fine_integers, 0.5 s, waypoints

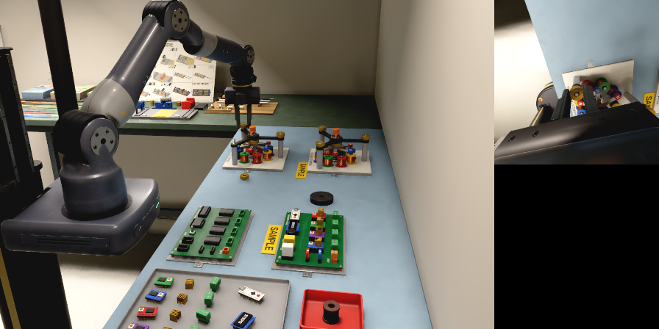R 342 524 93, 1 0 -100, 100 4 0, 24. Base. Camera 570 -952 540, -14 92 -37, 99 14 -3
34171,52364,9320,21704,22655,46,2417,0,0,0

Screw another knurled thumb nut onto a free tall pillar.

34142,52271,9320,30645,6736,106,27,-7,5,1
